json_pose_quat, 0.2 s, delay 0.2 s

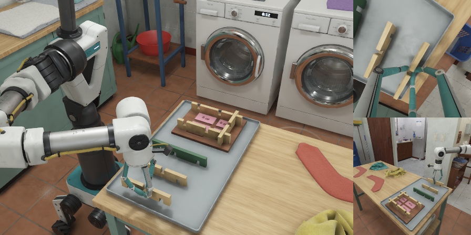R 483 -294 46, 0 0 -100, -3 -100 0, 7, tips 0 -17 199, 6 4 199, -4 4 199. Base. Camera 902 -824 857, -38 68 -62, 89 46 -4
{"arm": {"position": [0.483, -0.294, 0.046], "rotation": [0.001, 1.000, -0.017, 0.001], "gripper": 0.007, "thumb": [0.000, -0.017, 0.199], "index": [0.006, 0.004, 0.199], "middle": [-0.004, 0.004, 0.199]}, "base": [0.000, 0.000, 0.000]}

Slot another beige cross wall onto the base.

{"arm": {"position": [0.480, -0.245, 0.096], "rotation": [-0.005, 0.997, 0.079, 0.000], "gripper": 0.000, "thumb": [0.000, -0.011, 0.198], "index": [0.001, 0.001, 0.197], "middle": [0.001, 0.000, 0.197]}}
